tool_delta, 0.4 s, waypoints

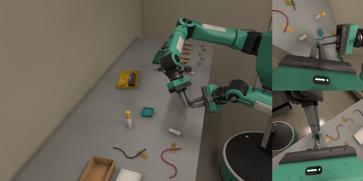R 187 642 835, 32 76 -56, -71 -20 -67, 13. L 208 629 817, -64 60 48, -7 -66 74, 10. Camera 832, -4 55 83, 100 7 0

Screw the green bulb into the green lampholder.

R499500501500500500487 L500501499500500500515
